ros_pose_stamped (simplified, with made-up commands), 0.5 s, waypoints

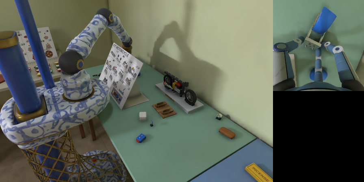R 539 395 26, 12 26 -96, 91 -42 0, 34, tips 0 -51 147, 11 6 147, -10 6 147. Base. Camera -48 -833 674, 40 74 -54, 87 -49 -3
pose: {position: {x: 0.5390, y: 0.3947, z: 0.0259}, orientation: {x: -0.834, y: -0.533, z: -0.120, w: 0.079}}
gripper: {position: 0.0340}
thumb: {thumb_x: 0.0000, thumb_y: -0.0506, thumb_z: 0.1466}
index: {index_x: 0.0109, index_y: 0.0060, index_z: 0.1472}
middle: {middle_x: -0.0103, middle_y: 0.0059, middle_z: 0.1471}
base: {forward: 0.0000, left: 0.0000, turn_left: 0.000}

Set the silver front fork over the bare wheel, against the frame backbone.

gripper: {position: 0.0118}
thumb: {thumb_x: 0.0000, thumb_y: -0.0333, thumb_z: 0.1437}
index: {index_x: -0.0079, index_y: -0.0052, index_z: 0.1349}
middle: {middle_x: 0.0085, middle_y: -0.0052, middle_z: 0.1348}
base: {forward: 0.0001, left: 0.0000, turn_left: 0.000}
